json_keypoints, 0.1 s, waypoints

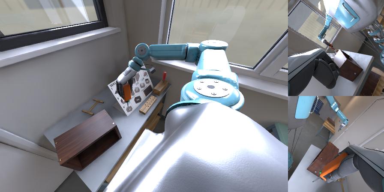R 366 -326 1117, 6 15 -99, 34 93 16, 38, tips 12 12 128, 23 66 129, 3 64 135. L 481 246 1088, 9 -36 -93, 32 89 -32, 0, tips 21 -44 81, 17 -48 124, 6 -43 74. Base. Head -57 46. Camera 79 -68 1475, 38 -59 -71, -84 -54 0
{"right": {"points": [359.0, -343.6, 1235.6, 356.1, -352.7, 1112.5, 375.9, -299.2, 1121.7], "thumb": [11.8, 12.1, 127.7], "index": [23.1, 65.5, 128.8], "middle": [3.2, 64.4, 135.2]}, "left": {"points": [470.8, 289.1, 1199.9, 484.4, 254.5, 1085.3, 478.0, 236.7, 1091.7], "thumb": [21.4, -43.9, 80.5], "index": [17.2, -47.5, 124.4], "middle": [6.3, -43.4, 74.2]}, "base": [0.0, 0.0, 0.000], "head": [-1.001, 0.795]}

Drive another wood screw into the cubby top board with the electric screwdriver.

{"right": {"points": [356.3, -407.1, 1191.0, 355.5, -410.5, 1069.0, 371.8, -370.3, 1075.7], "thumb": [12.2, 29.3, 127.8], "index": [21.6, 56.3, 127.3], "middle": [3.6, 52.4, 130.4]}, "left": {"points": [471.6, 288.5, 1199.6, 484.2, 254.0, 1085.0, 477.9, 236.1, 1091.4], "thumb": [22.0, -44.5, 80.9], "index": [17.1, -47.3, 124.7], "middle": [6.6, -43.7, 74.2]}, "head": [-0.999, 0.796]}
